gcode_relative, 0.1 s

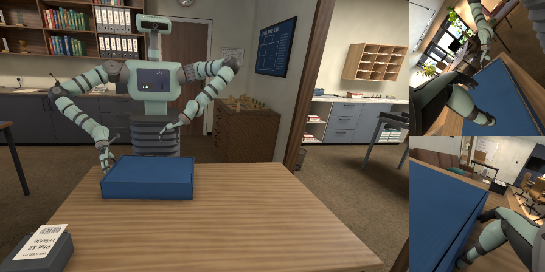R 396 -177 52, 5 47 -88, 99 -12 0, 81, tips 12 -11 103, 17 89 104, 4 90 105. L 388 98 199, 4 -15 -99, -26 95 -15, 70, tips 12 2 104, 18 -81 105, 4 -80 105. Base. Camera 1305 133 566, -93 14 -35, 13 99 5

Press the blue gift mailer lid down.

T1 G91 G1 X3.9 Y2.2 Z0.3 A0.0 B0.1 C0.7 S80.6
T2 G91 G1 X0.0 Y0.0 Z0.0 A0.0 B0.0 C0.0 S70.4
